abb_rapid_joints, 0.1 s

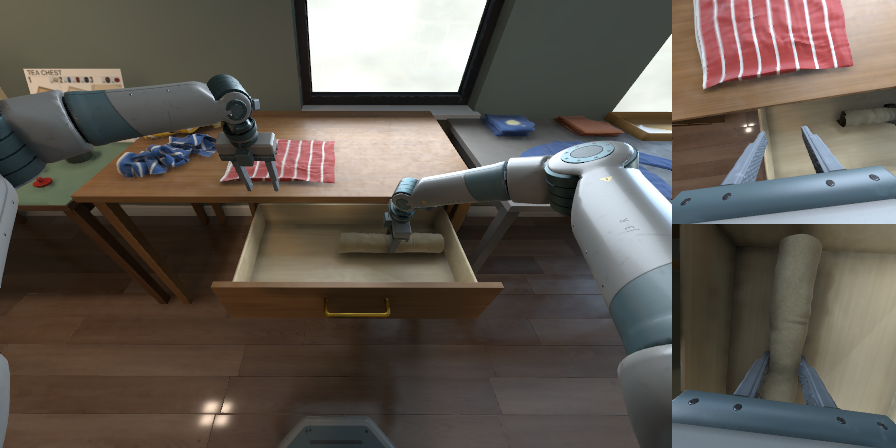R joints 89 26 -123 82 -98 51 -28, 709 -190 656, 19 0 -98, -98 0 -19, 49. L joints 99 36 -98 93 85 -79 -123, 713 207 899, 24 0 -97, -1 -100 0, 64. Torso joints 601. Base. Head 0 45. Camera 138 0 1328, 70 0 -71, 0 -100 0
T_ROB_R: MoveAbsJ [89.3,26.2,-122.7,82.4,-97.7,51.4,-28.1], vmax, fine, tool0;
T_ROB_R: g_MoveTo 48.5;
T_ROB_L: MoveAbsJ [99.2,36.5,-98.5,93.3,85.1,-78.7,-122.7], vmax, fine, tool0;
T_ROB_L: g_MoveTo 63.8;
Set_torso [600.9];
Set_base [0.0,0.0,0.0];
Set_head [0.1,45.1];

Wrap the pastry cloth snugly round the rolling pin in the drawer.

T_ROB_R: MoveAbsJ [91.2,27.1,-122.2,83.6,-90.0,55.8,-32.6], vmax, fine, tool0;
T_ROB_R: g_MoveTo 38.5;
T_ROB_L: MoveAbsJ [99.1,36.5,-98.4,93.4,85.1,-78.7,-122.7], vmax, fine, tool0;
Set_head [0.1,44.9];
